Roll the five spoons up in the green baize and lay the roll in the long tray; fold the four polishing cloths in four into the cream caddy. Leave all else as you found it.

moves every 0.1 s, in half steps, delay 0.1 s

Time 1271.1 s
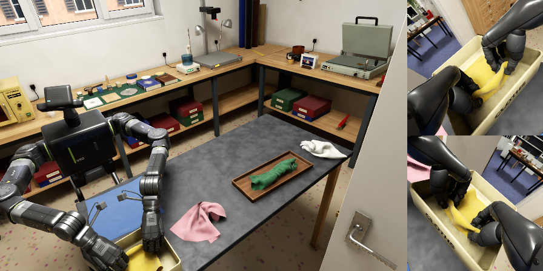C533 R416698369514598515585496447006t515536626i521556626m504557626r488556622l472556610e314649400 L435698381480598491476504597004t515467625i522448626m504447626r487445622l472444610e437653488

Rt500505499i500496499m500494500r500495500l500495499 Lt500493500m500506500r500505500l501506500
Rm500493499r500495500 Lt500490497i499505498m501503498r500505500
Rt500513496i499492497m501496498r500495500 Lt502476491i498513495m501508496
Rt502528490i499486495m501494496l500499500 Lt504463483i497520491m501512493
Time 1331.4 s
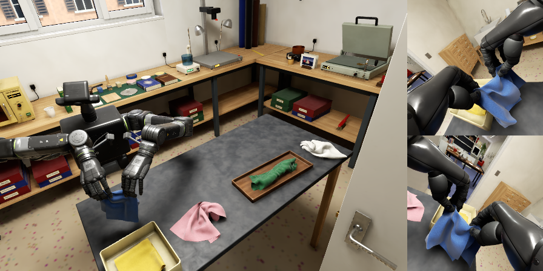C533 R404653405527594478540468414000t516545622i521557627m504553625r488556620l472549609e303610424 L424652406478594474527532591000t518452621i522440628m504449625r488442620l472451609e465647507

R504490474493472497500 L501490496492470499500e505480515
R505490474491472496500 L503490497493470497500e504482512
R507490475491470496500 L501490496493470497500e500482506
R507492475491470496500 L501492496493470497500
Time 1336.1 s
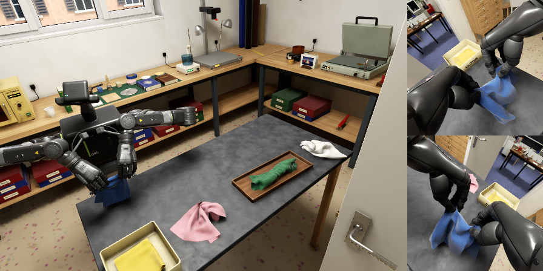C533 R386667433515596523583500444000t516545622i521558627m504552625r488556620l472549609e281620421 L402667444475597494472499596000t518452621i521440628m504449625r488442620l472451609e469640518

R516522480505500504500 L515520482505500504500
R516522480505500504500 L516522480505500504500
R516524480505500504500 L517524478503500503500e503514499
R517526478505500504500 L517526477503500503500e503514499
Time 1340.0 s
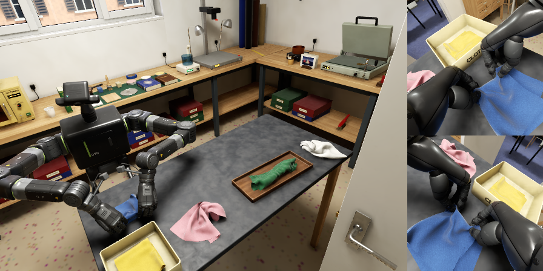C533 R405696409507594534582514445000t517545622i522558627m504553625r488557620l472550609e303637412 L421696420467594505472485595000t518452621i521440628m504449625r488442620l472451609e468658511

Rt499481502i499512499m500517500r500512502l499520501 Lt497518503i500493499m500486500r499491502l499483501
Rt498476503i498516499m500518501r500512501l501520499 Lt497522503i501492498m500485500r500492501l500483500
Rt499476503i499515499m500515501r500508500 Lt497523503m500486500
Rt499489501i500506499m500506500 Lt499510501i500496499m500494500l501494499
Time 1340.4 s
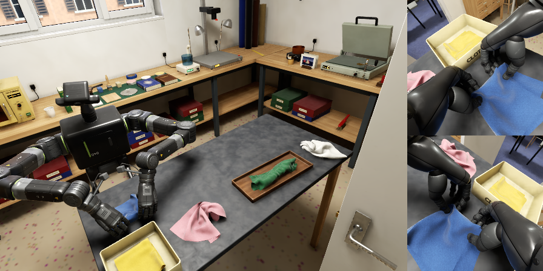C533 R405696409507594534582514445027t515528624i521569626m504569625r487569622l472570610e303637412 L421696420467594505472485595018t515468624i521434626m504436625r487434622l471434610e468658511

Rt500498500m500501500 Lm500499501r500499500
Ri500498500l500501500 Lt500498500i500501500
hold
hold
hold
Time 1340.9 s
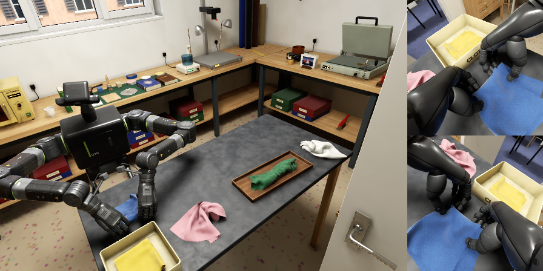C533 R405696409507594534582514445034t515522624i521571625m504572625r487572622l472574609e303637412 L421696420467594505472485595026t515474624i521433625m504433626r488432621l472430609e468658511

hold
R499496502
R499494502 L500494500
R499488502501500503500 L500488500503500499500e496486494
R501484503500500504500 L501482498503500497500
R499478502499502504500 L502478501504500495500
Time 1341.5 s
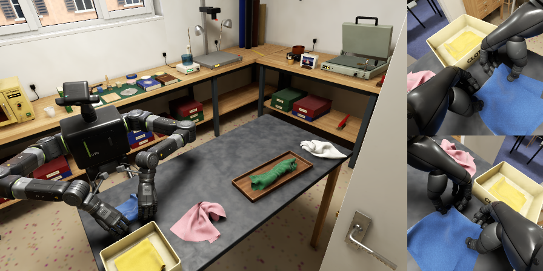C533 R405695409506594534582515445034t515522624i521571625m504572625r487572622l472574609e303637412 L421695420467594506472485595026t515474624i521433625m504433626r488432621l472430609e467657510

R495476502494502504500 L505474504504500495500
R490470505490504505500 L507466509501498492500
R483466506486506503500e491462512 L509460516499496487500e500490500
R477464510482508504500 L510456523497494484500e503468510
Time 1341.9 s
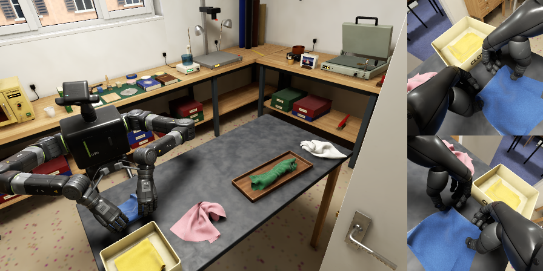C533 R404691409504595530581515443034t515522624i521571625m504572625r487572622l472574609e303633413 L422690420472596507471484594026t515474624i521433625m504433626r488432622l472430609e467653509

R472464511477508504500 L515454527496492482500
R470470512475508503500 L521452536496492482500
R469480514477510504500 L524458543497492484500
R473492515479510505500 L528460549497492484500
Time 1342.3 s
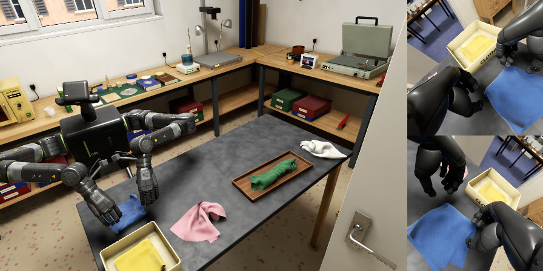C533 R398685410503599515577507437034t515522624i521571625m504572625r487572622l472574609e299624417 L426681426483599503465491593026t515474624i521433625m504433626r488432622l472430609e468646513

R475500516480508507500 L535462556499494487500
R474506518482508508500 L539464562499494487500
R473506520483508506500 L540464564499494487500
R476508519485508507500 L535468560499494487500
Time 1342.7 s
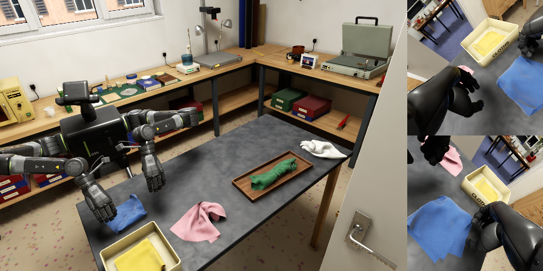C533 R392685413499600500572501431034t515522624i521571625m504572625r487572622l472574609e298618420 L435674438493600501459497591026t515474624i521433625m504433626r488432622l472430609e472642524

R477508515486506508500 L531470554500494487500e510484547
R483506511490504505500 L523478541501496492500e506488534
R486502508492504503500 L516484525500498494500e504492523
Re504492506 L506492513e500496513
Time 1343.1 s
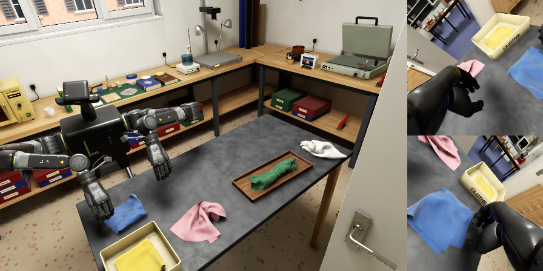C533 R389687415495600493570498428034t515522624i521571625m504572625r487572622l472574609e299616421 L440669446499600500456500590026t515474624i521433625m504433626r488432622l472430609e474640531

hold
hold
L497498501
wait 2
R497502501500498500500t500501500m500499500r500499500l500499500
R497508501500496500500t500504499
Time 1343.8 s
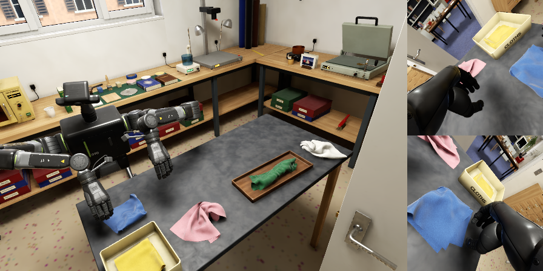C533 R388687415494600492569499428034t515522624i521571625m504572625r487572622l472574609e299615421 L441669447500600500456500590026t515474624i521433625m504433626r488432622l472430609e474639533

R497518501500494500500t500510498i500496499m500498499
R496524500500494500500t500502500i500500501m500499500
R496530500500494500500t500497501i500500501
R496532500500492500500
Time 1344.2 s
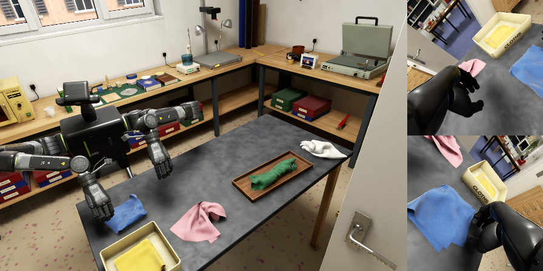C533 R388690415494600492571499430026t515529623i521569625m504570625r487571621l473573609e299617420 L441669447500600500456500590026t515474624i521433625m504433626r488432622l472430609e474639533

R497532503
R497528503t500499500
R497522501
R497518501e506508496
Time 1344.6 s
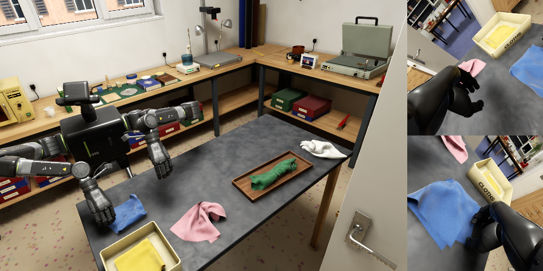C533 R388697415494600492574499433032t515523625i521570626m504570625r487571621l473573609e300621418 L441669447500600500456500590026t515474624i521433625m504433626r488432622l472430609e474639533

R497512501e503500499
R499506502
hold
R500498500
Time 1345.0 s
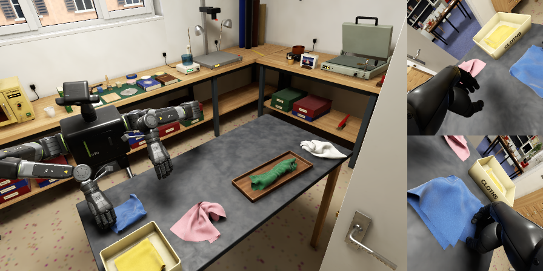C533 R388700415494600492574499433032t515523624i521570626m504570625r487571621l473573609e300621418 L441669447500600500456500590026t515474624i521433625m504433626r488432622l472430609e474639533

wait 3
R497500501
R497504501
R497506501
R497506501t500501500i500499500
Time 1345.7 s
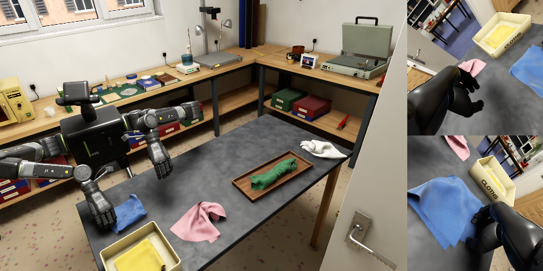C533 R388700415494600492574499433032t515523624i521570626m504570625r487571621l473573609e301622418 L441669447500600500456500590026t515474624i521433625m504433626r488432622l472430609e474639533

R498508499
Ri500499499
hold
hold
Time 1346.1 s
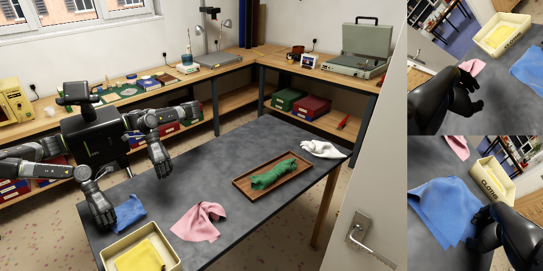C533 R388700415495600492574499433032t515523624i521569626m504570625r487571621l473573609e301622418 L441669447500600500456500590026t515474624i521433625m504433626r488432622l472430609e474639533

hold
hold
R496506500t501505500i500497501m500495500r500495500l500495500
R496504500
Ri500496500m500495500r500495500l500495500
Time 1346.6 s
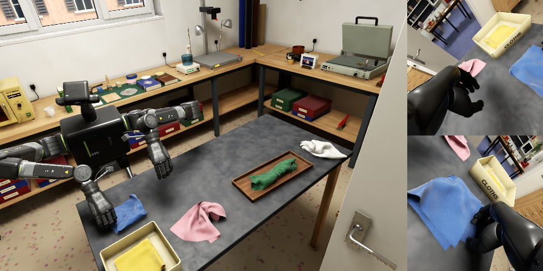C533 R388700415494600492574499433027t515525624i521568626m504567625r487567622l473569609e301622418 L441669447500600500456500590026t515474624i521433625m504433626r488432622l472430609e474639533

Rt500505500i500494500m500495500r500495500l500495500
Rt500504500i500494500
Rt500505500l500497500
R497504501t501507499i500496499m500498500r500495500l500495500
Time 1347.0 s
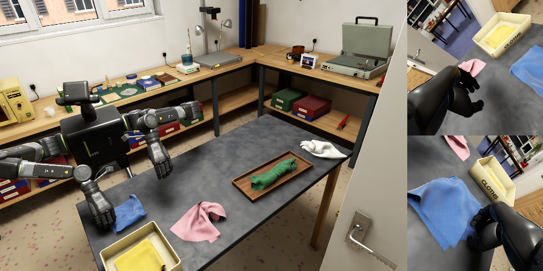C533 R388700415495600492574499433018t515529624i521563626m504562625r487563622l473565609e301622418 L441669447500600500456500590026t515474624i521433625m504433626r488432622l472430609e474639533

Rt502519494i500490496m500494498r500494500l500494500
Rt503527489i499485494m501491497r500494500l500494500
R497504501t502517494i499490497m500494498r500496500l500496500
Rt501506498i500496500m500498500
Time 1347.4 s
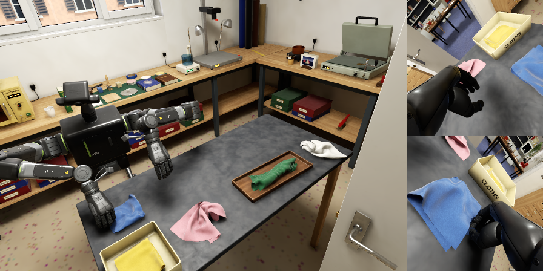C533 R388701415494600492574499433000t516542621i521556623m504557624r487557622l473559609e301622418 L441669447500600500456500590026t515474624i521433625m504433626r488432622l472430609e474639533

R497504501t501502499i500498500r500498500l500498500
Rt500501500m500499500r500498500l500498500
Rt500499500i500499500r500498500l500498500
Rt500498501i500500501m500500501
R495506502t500497501i500501501r500499500
Ri500502501
Rt500497501r500499500l500499500
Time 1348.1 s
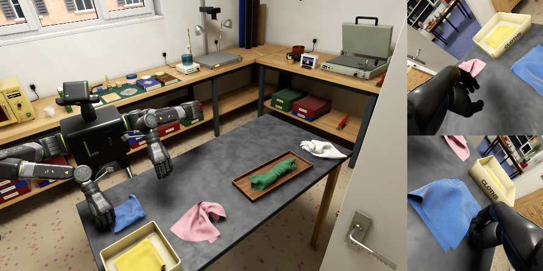C533 R388700415495600492574498433002t515539623i521555624m504557625r487553622l473555609e301622418 L441669447500600500456500590026t515474624i521433625m504433626r488432622l472430609e474639533

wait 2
Rt500497501
Rt501504499i500498499m500498499
R497506501t502516494i500492497m500495497
Rt504527488i499486494m501492496
R497504501t504528486i499485493
Rm501493497r500499500l500499500
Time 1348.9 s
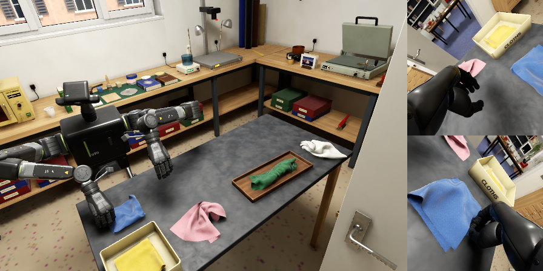C533 R388700415495600492574498433000t515541622i520555624m504555624r487552622l473554609e301622418 L441669447500600500456500590026t515474624i521433625m504433626r488432622l472430609e474639533

Rt504527486i500484493m500492496
R496504500
Rt504527486i500483493r500499500l500499500
Rm501491496
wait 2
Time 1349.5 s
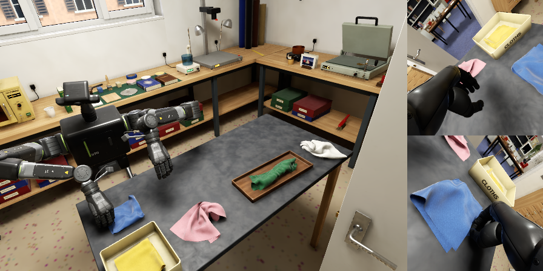C533 R388700415495600492574498433000t514542622i516555624m504554624r487551622l473553609e301622418 L441669447500600500456500590026t515474624i521433625m504433626r488432622l472430609e474639533

Rt506528486
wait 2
R497498501500500500500r500499500l500499500
hold
R496492500501500498500i503482493
R496486500
R496478500500500496500
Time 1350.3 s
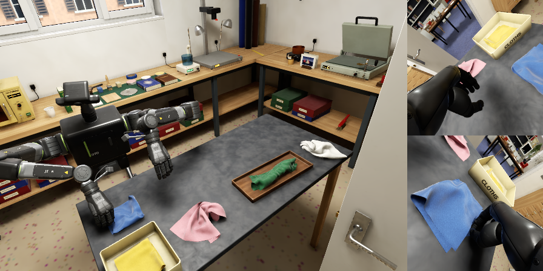C533 R388700415495600492574498433000t514542622i516555624m505554624r487550622l473552609e300622418 L441669447500600500456500590026t515474624i521433625m504433626r488432622l472430609e474639533

R497474501498500495500t505529485m500491496
R497472501498502495500i503482492
R497472503498502495500r500499500l500499500
R497468503498502493500i503481492
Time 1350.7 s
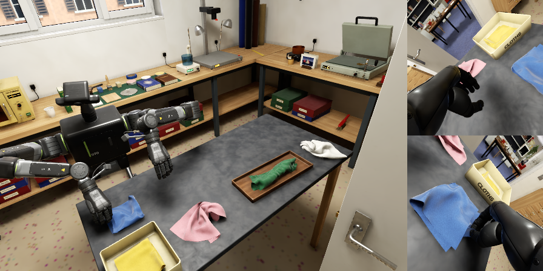C533 R388696415498600491574496432000t514541623i516555625m504553624r487550622l473552609e298621418 L441669447500600500456500590026t515474624i521433625m504433626r488432621l472430609e474639533

R497464503497502490500
R496460505498504489500e480488507
R495458507498504489500m500490496r500499500l500499500e481484510
R498458506498504489500t505528486i493486494
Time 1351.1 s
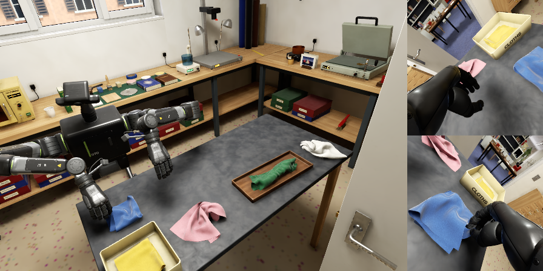C533 R387689415504599490572490431000t515544622i526551624m504554625r487549622l473551609e294619419 L441669447500600500456500590026t515474624i521433625m504433626r488432622l472430609e474639533

R498464506498504489500i493487494
R497474503499502491500t506528485i494485493r500499500
R497484503500502496500t507527485i499482491m502489495l500499500
R497490501
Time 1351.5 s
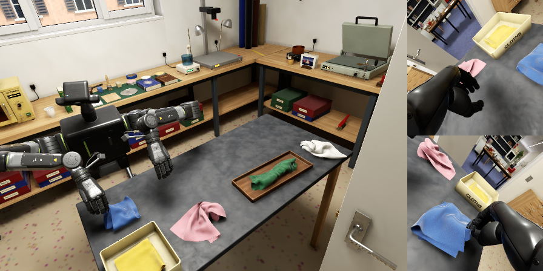C533 R387682416511599488569484430000t512545622i521553625m503554626r487548622l473550609e290617421 L441669447500600500456500590026t515474624i521433625m504433626r488432622l472430609e474639533

Ri495484492
Ri497483492
hold
hold
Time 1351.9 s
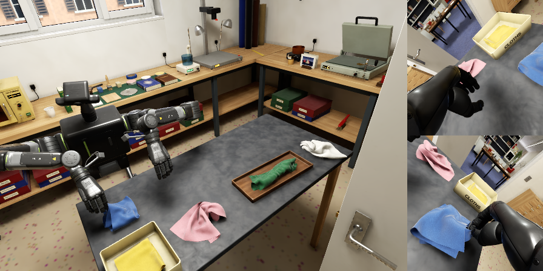C533 R387681416511599488569484429000t511546622i520552625m503555626r487547622l473549609e290617421 L441669447500600500456500590026t515474624i521433625m504433626r488432622l472430609e474639533

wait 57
Rm501487494
hold
hold
hold
hold
R499492502499500497500 L499496504
R499484502497502497500 L500496506497500501500
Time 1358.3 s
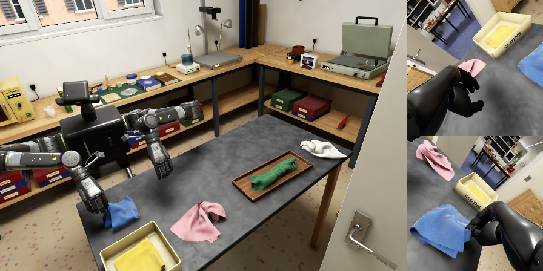C533 R387681416511599488569484429000t512545622i523552625m503555626r487547622l473549609e290617421 L441669447500600500456500590026t515474624i521433625m504433626r488432622l472430609e474639533

R499470504496504494500 L498494510493500502500
R499458504494504493500 L500494513488500504500
R500448504492504493500e492478514 L502494518488502504500
R500442504490506492500e496472518 L501494520485504505500
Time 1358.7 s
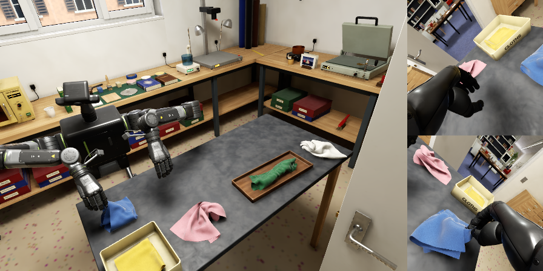C533 R388677416514598485567480429000t512545622i523552625m503555626r487547622l473549609e289616422 L441668448499600496456503590026t515474624i521433625m504433626r488432622l472430609e475640536

R500438506490506492500e495472519 L501492520485504505500
R500436506488508491500 L501492520485502505500
R499438504488508491500 L501494520485502505500
R501436503489506489500 L502492518485504505500
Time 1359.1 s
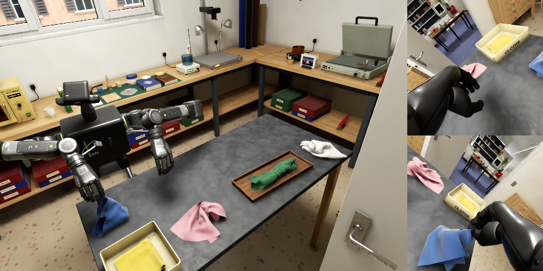C533 R388665417518596478563471427000t512545622i523552625m503555626r487547622l473549609e288610426 L441667452496599487458510590026t515474624i521433625m504433626r488432622l472430609e476643544

R500432500489506489500 L501492520486506508500
R500430500488506491500e494474521 L500490523486506510500
R501426498486506491500e495472524 L500490528488506510500
R502424494487506489500e494476521 L500488528487506512500
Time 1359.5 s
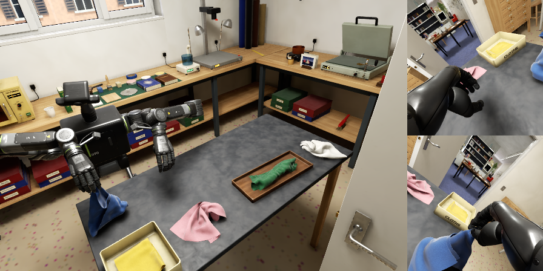C533 R389650417524592469557461428000t512545622i523552625m503555626r487547622l473549609e286605430 L442666456489596476460518590026t515474624i521433625m504433626r488432622l472430609e477647556

R501422492485506488500e495486513 L498488527489506513500
R501422492485506488500e499498502 L498488527489506513500
R501420492485506490500e502498501 L498488529489508513500
R501422492485506490500 L498488529489508513500
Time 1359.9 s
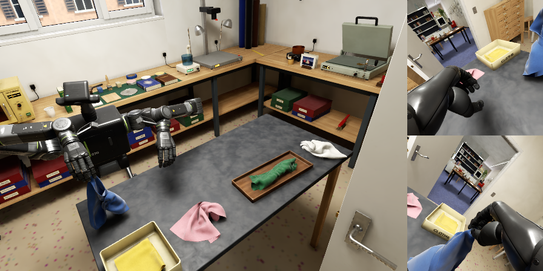C533 R390637415529587460551451430000t512545622i523552625m503555626r487547622l473549609e286603432 L442664460481593470462521590026t515474624i521433625m504433626r488432622l472430609e476649564

R501420492485506490500e506496502 L498488529489508513500
R501422492485506490500e507500498 L496488526488506515500
R501426492486504491500e507496503 L499490521490506515500
R501430492488504491500e504486512 L498492516492506514500
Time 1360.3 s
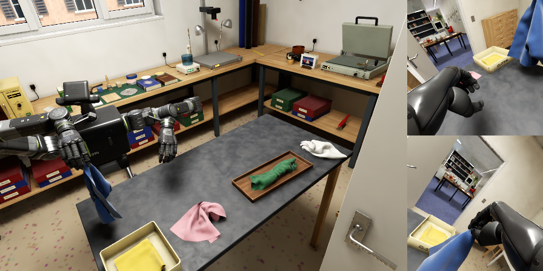C533 R391622413532581450545441433000t512545622i523552625m503555626r487547622l473549609e287602432 L441662465471589464465525590026t515474624i521433625m504433626r488432622l472430609e474652574

R501432492490504492500e507488509 L500494513494506515500
R501434492490504492500e511500498 L498494512494504515500
R501440492489502494500e512502496 L498494510495504513500
R501450492491502495500 L497496507496502511500
